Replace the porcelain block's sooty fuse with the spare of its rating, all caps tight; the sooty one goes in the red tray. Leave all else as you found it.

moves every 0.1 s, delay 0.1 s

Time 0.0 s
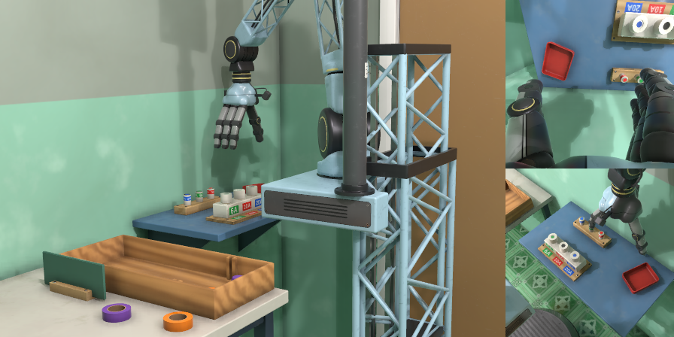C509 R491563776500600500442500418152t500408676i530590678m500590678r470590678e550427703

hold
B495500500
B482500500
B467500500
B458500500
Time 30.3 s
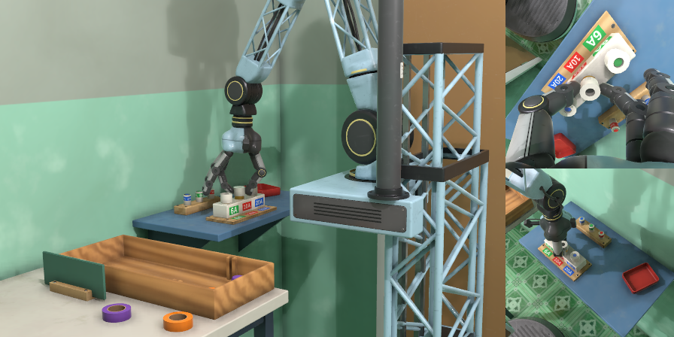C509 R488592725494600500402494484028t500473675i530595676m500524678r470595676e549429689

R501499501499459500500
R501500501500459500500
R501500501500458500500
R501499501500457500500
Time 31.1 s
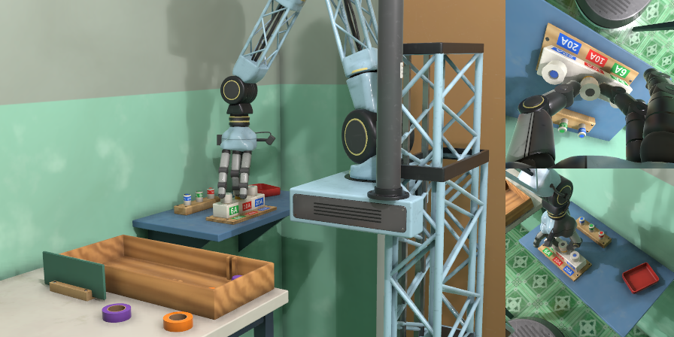C509 R488592725499600494488494401028t500473675i530595676m500524678r470595676e552431698

R500500500500483500500
hold
hold
hold
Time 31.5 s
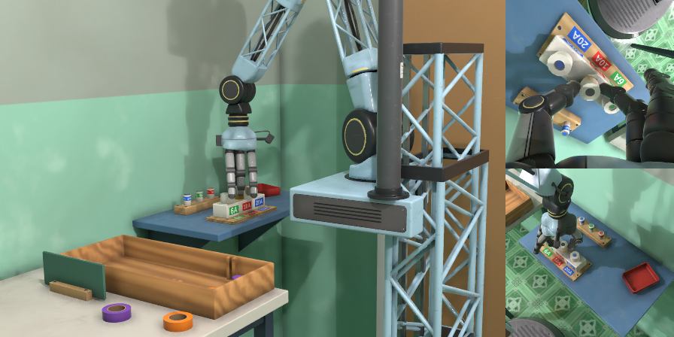C509 R488592725500600494510494401028t500473675i530595676m500524678r470595676e552431700

R500494500
R500487500
R501479501500499500500
R502475503500497500500
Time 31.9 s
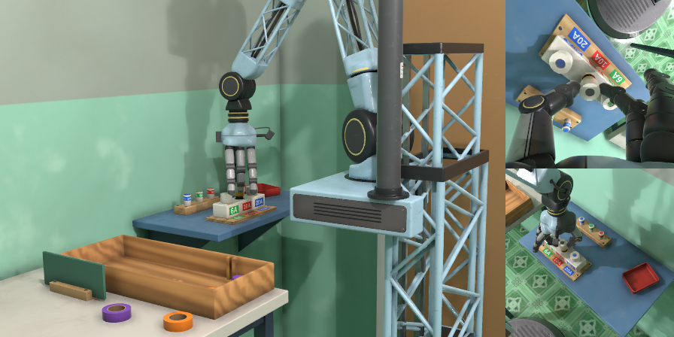C509 R489588725500600494509494401027t500473675i530595676m500524678r470595676e554430698

R507478511500496500500
R513485520500495500500
R520493531500493499500
R526498537500492499500
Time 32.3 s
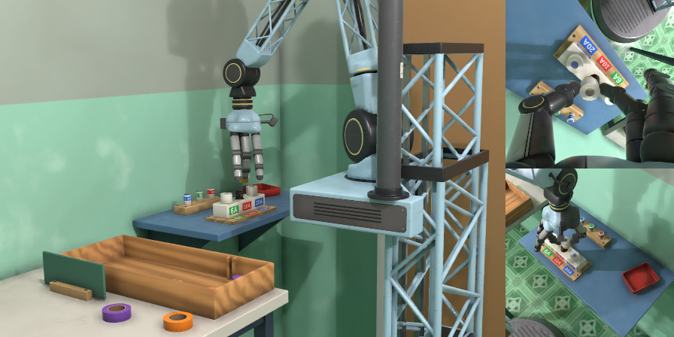C509 R493580732501600494516494402027t500473675i530595676m500524678r470595676e559428691

R528500540500491500500
R527501539500491500500
R522507533500493500500
R516514525501494500500
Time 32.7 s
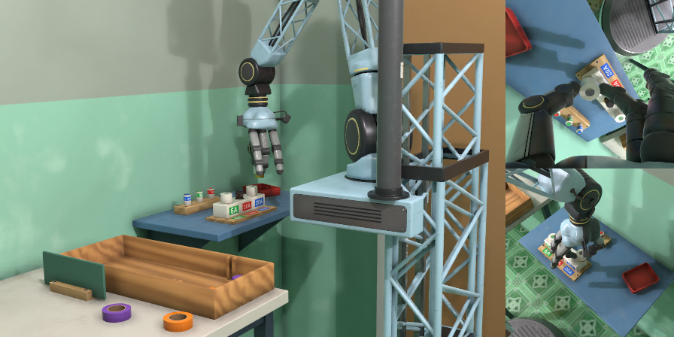C509 R505580748501600493529493405027t500473675i530595676m500524678r470595676e562428696

R510525515501495499500
R505534507501497499500
R502537503
R500534500
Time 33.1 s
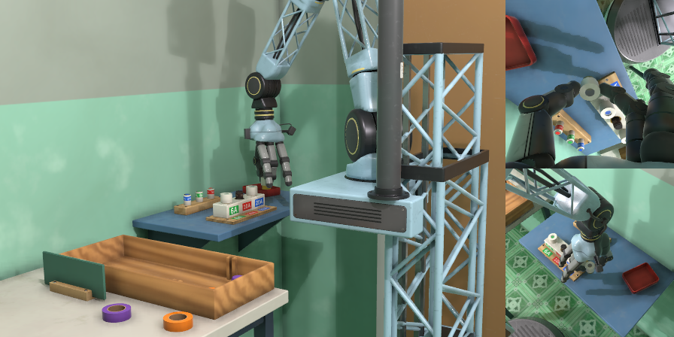C509 R509592754502600494535493407027t500473675i530595676m500524678r470595676e561432708

R500525499
R500517499
R500511500
R500507500t500507498m500487496
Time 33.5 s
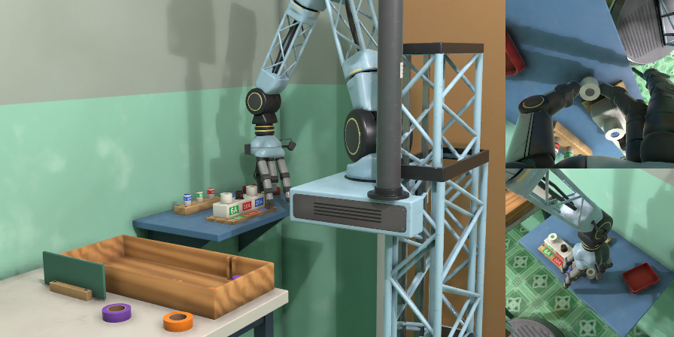C509 R509602754502600494535494407027t500473675i530595676m500524678r470595676e557437717

R500504500t500502499m500495499
R500502500t500499500m500501500
hold
Rt500499500
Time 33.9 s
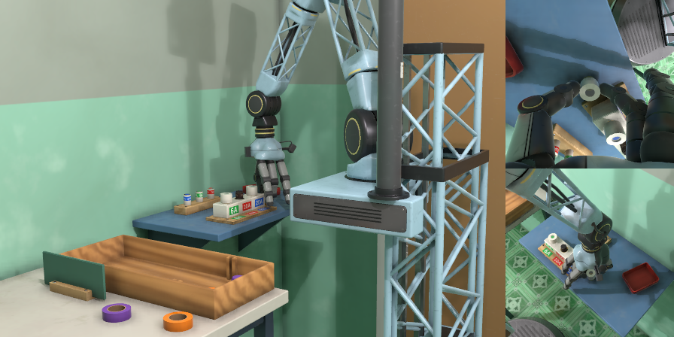C509 R509604754502600494535494407030t500472675i530595676m500526678r470595676e556438719

Rm500501500
Rt500496500m500502500
Rt500493500i500510495m500507500r500510495
Ri500517490m500506500r500517491
R500496499t500497500i500517490m500504500r500519489
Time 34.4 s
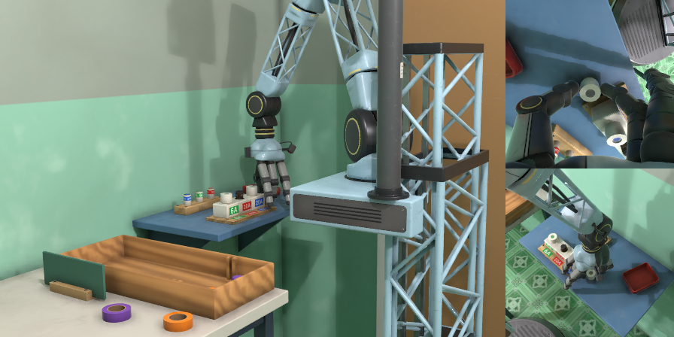C509 R509604754502600494535494407037t500469675i530598676m500529678r470597675e556438719

R500490500i500515489r500515490
R500481500i500513490r500510492
R500471500i500510492r500506495
R499467498r500505496
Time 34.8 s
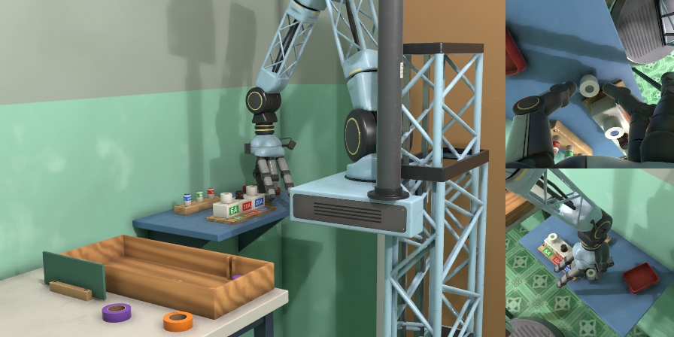C509 R509600754502600494535494407044t500466675i530618662m500533678r470618663e558436715

R497469495500502500500
R492476488500505500500i500501499r500505496
R484484477501508501500r500503497
R478492467502510501500t500502501m500496500r500502498
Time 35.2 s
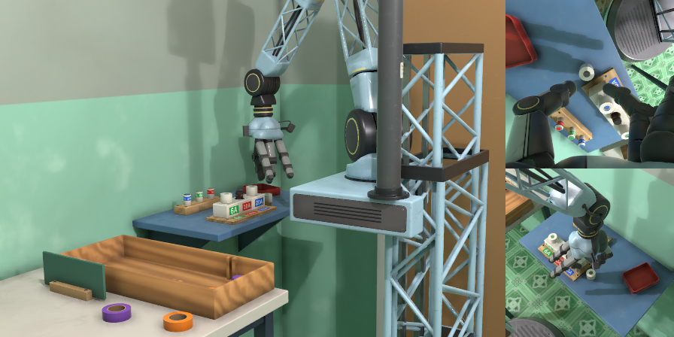C509 R507587751502600495532495405044t500466675i530624658m500533678r470623659e562431703

R473497460502511500500t500504501m500495500
R472499460502512500500t500504500m500495500
R475500462501511501500t500502499m500497499
R479503469501509501500t500505499i500497503m500492498r500501499
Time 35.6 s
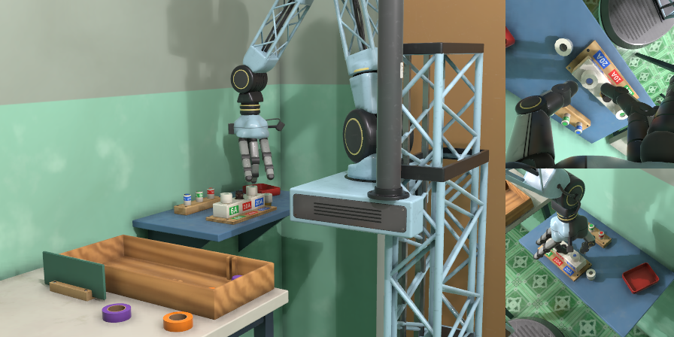C509 R496585736501600499515499401037t500468676i530624657m500528678r470622660e558428694

R485510478501506501500t500501500i500501500m500499500r500503497
R491516487500503500500t500503499i500498502m500495499r500502498
R496518494t500500501i500501499m500503501r500505496
R499517498
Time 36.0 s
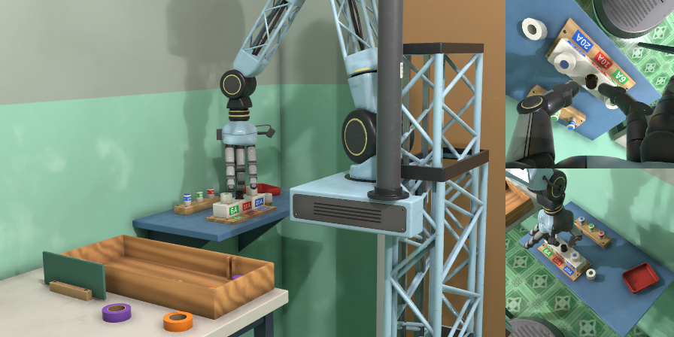C509 R489588726501600501505501400030t500471675i530624658m500524677r470621660e554429693

R500513500r500503497
R500508500500500501500t500502500m500497500
Rt500506500m500496500
R501501500m500496500
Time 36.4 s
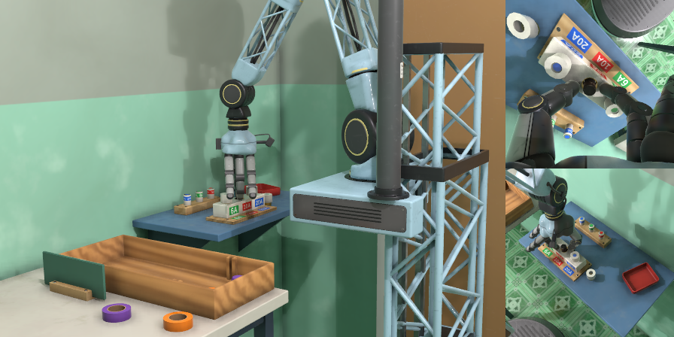C509 R488594725500600500505500400031t500471676i530623659m500526678r470624657e550431698

Rt500505500m500496500
Rt500505500m500496500
Rt500505500m500496500
Rt500505500m500499500
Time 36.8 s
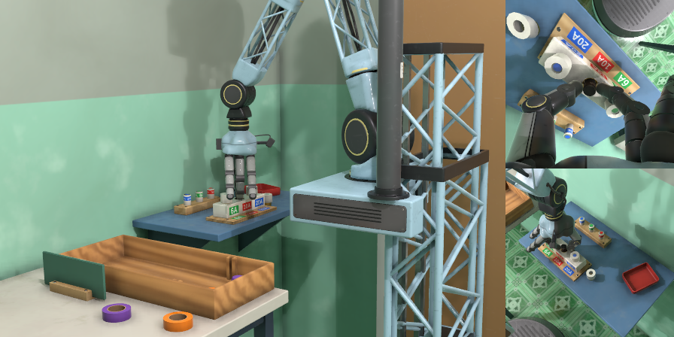C509 R488594725500600501505501400021t500477676i530623659m500521678r470625657e550431698

R500498499t500503499i500501499m500495499r500499501
R500492499t500506497i500498502m500489496r500493506
R500483500t500508496i500493505m500484494
R501473501i500491507r500492506
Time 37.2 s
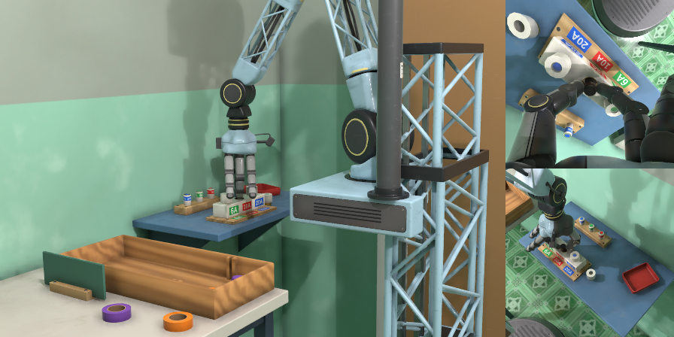C509 R488593725500600500505500400018t500479676i530622659m500520678r470623659e551430697

R501470504t500509497i500491506r500492506
R502473511i500496503r500492506
R505481523i500499500r500492505
R509490536i500501499r500492505
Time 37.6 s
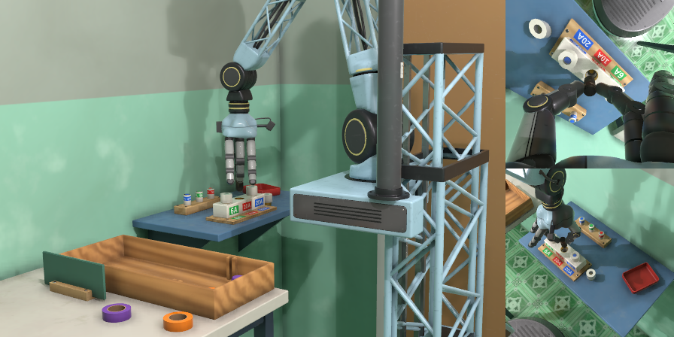C509 R489581727500600500505501400017t500479675i530607671m500519678r470613666e558427688

R511496545r500492505
R512500549r500492505
R513502549r500492504
R513503550
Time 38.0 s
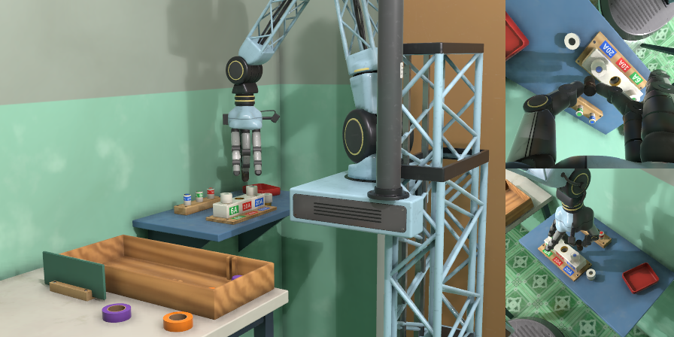C509 R494578745500600500505500400016t500479675i530603673m500519678r470603673e559428694

R513503550
R512502550r500497501
R512502550
R512502550
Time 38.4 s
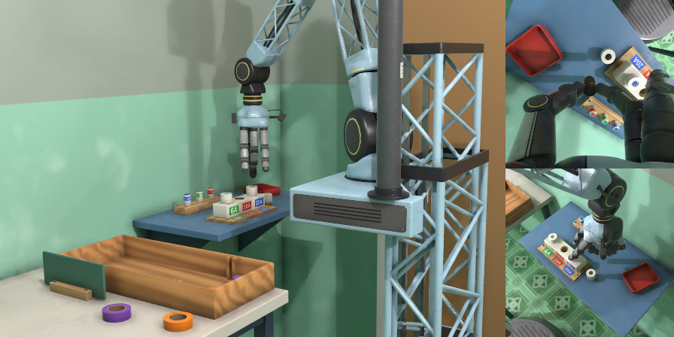C509 R499579767500600499505499400016t500479675i530603673m500519678r470597675e559432706

R512502548
R512503545
R510507537
R506513526
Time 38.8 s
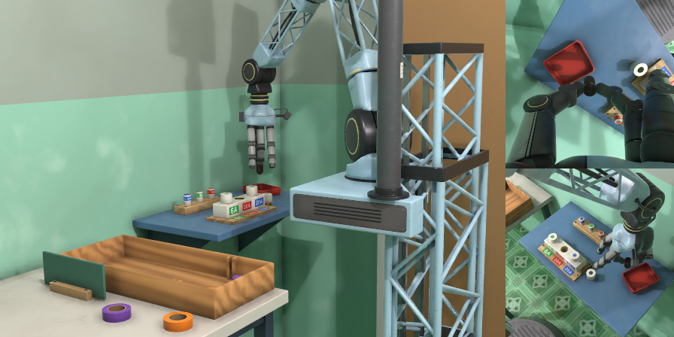C509 R505581788500600499505499400016t500479675i530603673m500519678r470595676e560437719

R503516515
R502515507
R501509502
R500504499
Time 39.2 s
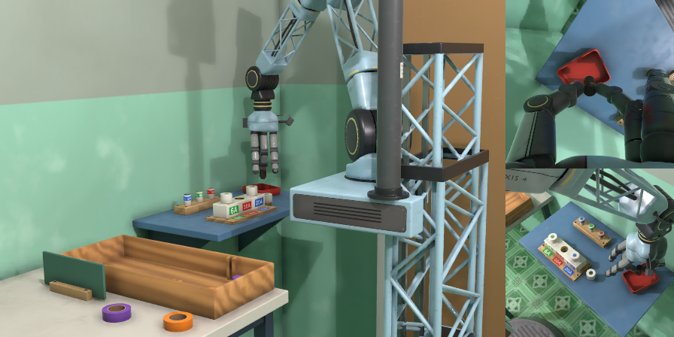C509 R507587796500600499505499400016t500479675i530603673m500519678r470595676e560441727

hold
hold
hold
R499508501
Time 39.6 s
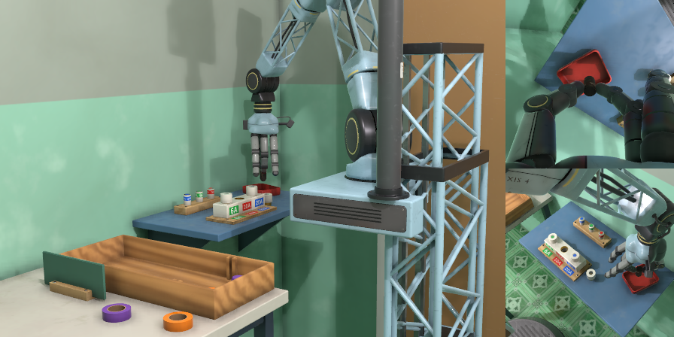C509 R507588796500600500505500400016t500479675i530603673m500519678r470595676e559441727

R498517501
R498521501
R500519500
R500514500
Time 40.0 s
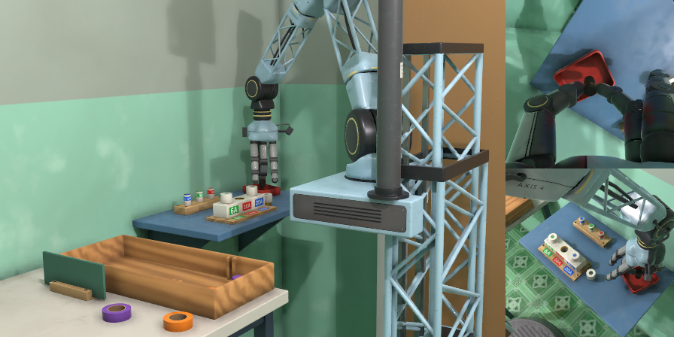C509 R506595796500600500505500400016t500479675i530603673m500519678r470595676e558444731

R500509500t500507498i500504498m500489496
R501505499t500502500i500501499m500496499
R501502500t500499500i500499500m500501500
Ri500499501
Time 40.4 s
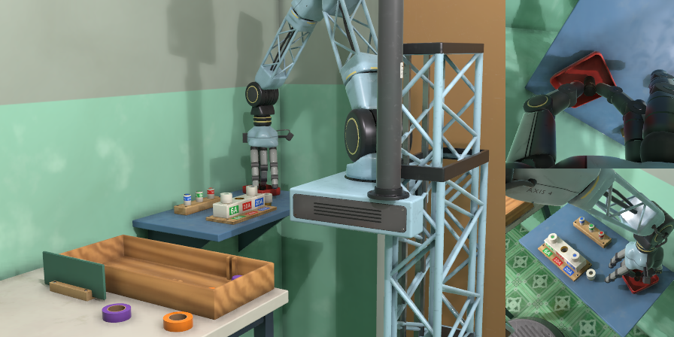C509 R507598796500600500505500400018t500478676i530604673m500519678r470595676e557446733

R500501500m500501500
Rt500499500
Rt500497500i500502499m500503500r500504498
Rt500492500i500508494m500507500r500512494
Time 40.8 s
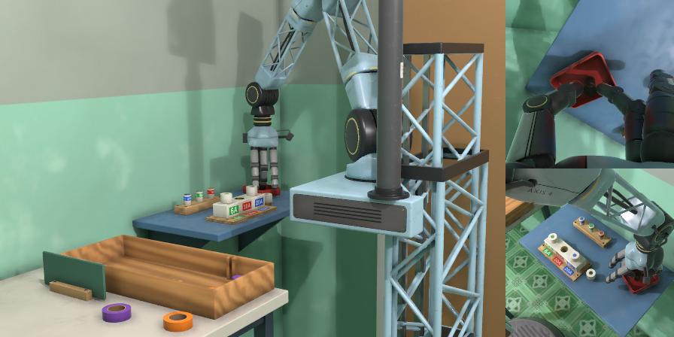C509 R507598796500600500505500400021t500477676i530604673m500521678r470595676e557446733

Rt500492500i500510493m500508500r500520489
R500497500i500514489m500505500r500519488
R500492500r500515489
R499485499i500509493r500510492
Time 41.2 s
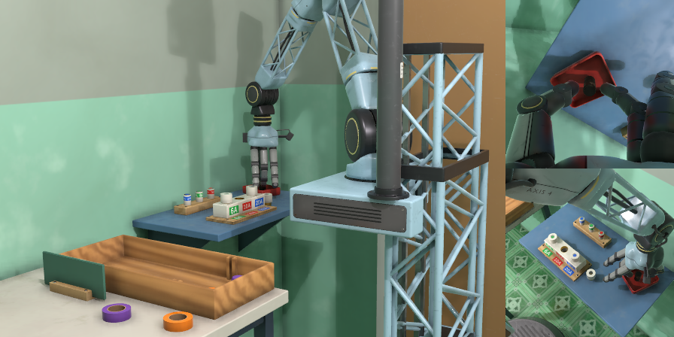C509 R507598796500600500505500400036t500470676i530613667m500529678r470616664e557446733

R498478498
R494477494i500505496r500504497
R486482486i500505496
R477490478i500505496
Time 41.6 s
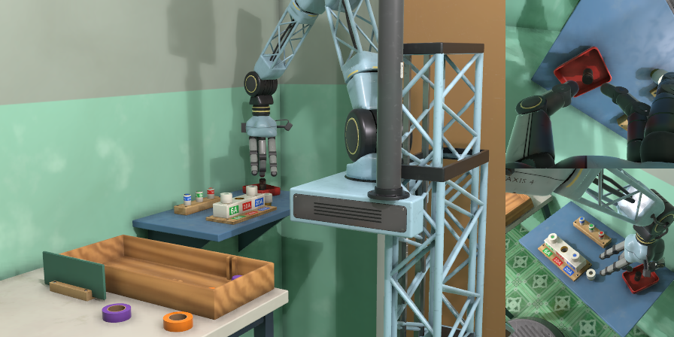C509 R505589794500600500505500400036t500469676i530618663m500529678r470624657e558442728

R470496472i500505496
R466499467i500504496
R464500466i500503497
R463500465
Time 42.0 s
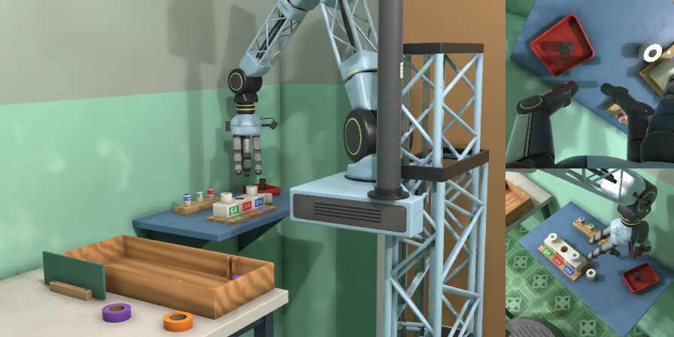C509 R491587782500600500505500400036t500469676i530623659m500529678r470625657e553440723

R464500465
R465500466
R467500468
R470500472
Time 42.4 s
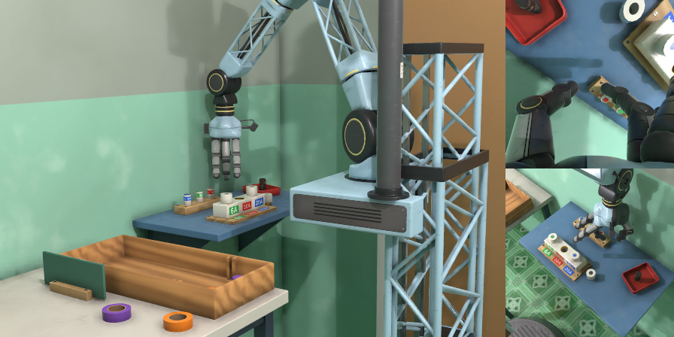C509 R476587767500600501505501400036t500469676i530624657m500529678r470625657e546440718

R476501477
R484503484
R491506492
R496507497
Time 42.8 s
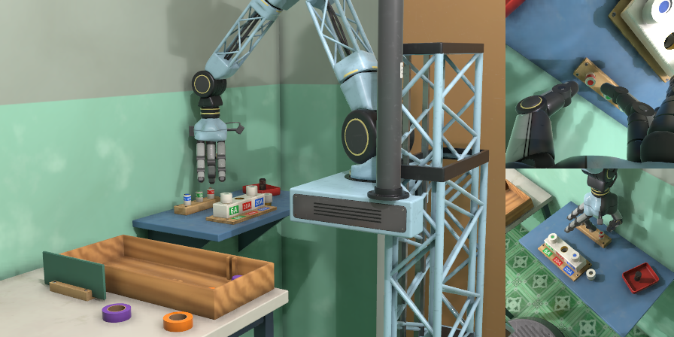C509 R466588758500600500505500400036t500469676i530624657m500529678r470625657e540440716

hold
hold
hold
hold
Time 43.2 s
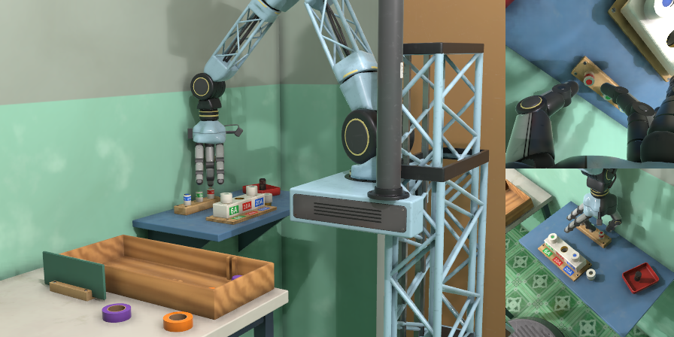C509 R466590758500600500505500400036t500469676i530624657m500529678r470625657e539441717

R501506500t500501500m500499500
R501513501t500502499i500499501m500496499
R500516501t500506499i500495504m500492498r500497502
R499514500t500501500i500501500m500499500r500500499
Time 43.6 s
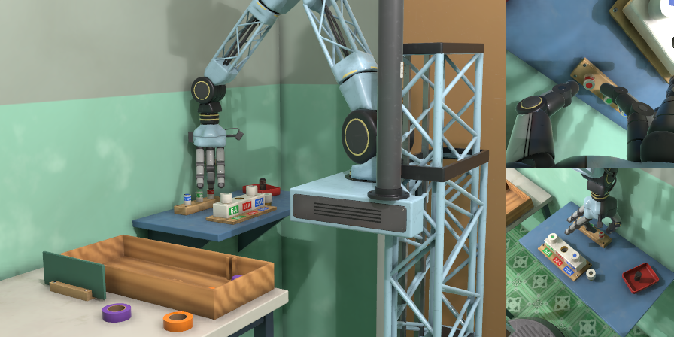C509 R466593758500600500505500400033t500470676i530624658m500526678r470624657e538442718

R500510499m500502501r500501499
R500507500t500500501m500501501
R500504501t500504500m500496500
R500502500
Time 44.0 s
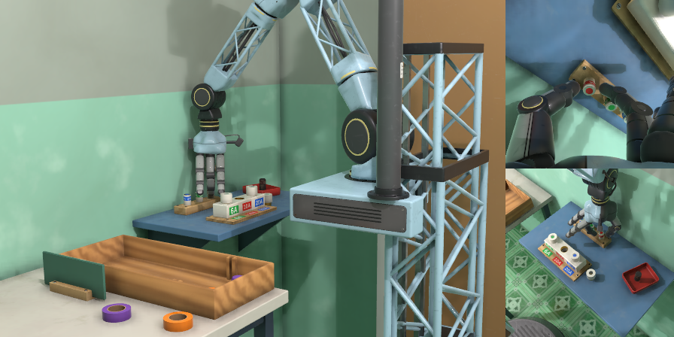C509 R466598758500600500505500400031t500471676i530624657m500525678r470625657e536444721

Rt500505500m500496500
R500500500t500505500m500496500
Rt500504500m500496500
Rt500505500m500496500
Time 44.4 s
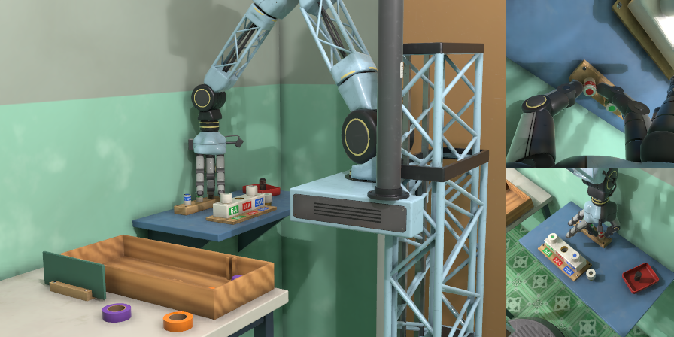C509 R466598758500600500505500400020t500477676i530624657m500520678r470625657e536444721

R500499500t500502499i500499501m500497499r500499501
R500494500t500505498i500495505m500491497r500495504
R500487500t500508497i500493506m500485494r500493506
R500477500t500508497i500493506r500492506
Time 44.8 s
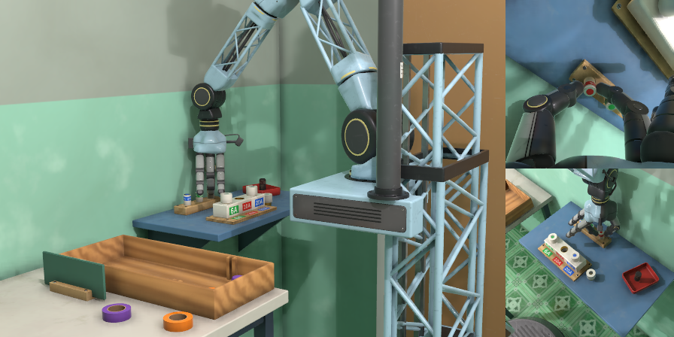C509 R466596758500600500505500400018t500478676i530622659m500519678r470622660e536444720

R501471498t500509497i500492506m500486495r500492506
R506471492i500492506r500492506
R511475485i500492506r500492505
R518483474i500492505r500492505
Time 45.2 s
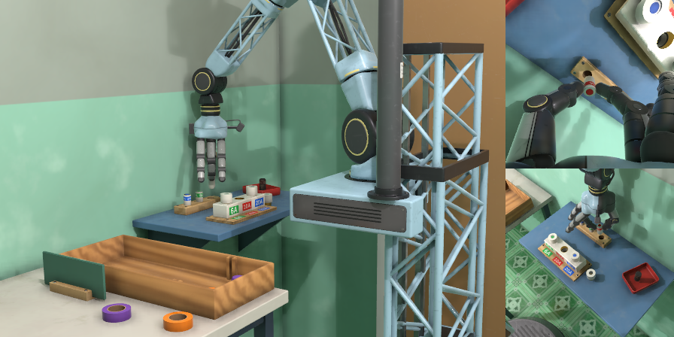C509 R467585756500600500505500400017t500479675i530612667m500519678r470612667e542439714

R525490465t500509497i500493504r500492505
R528496460i500495503r500492505
R529499459i500494503r500492505
R527500461
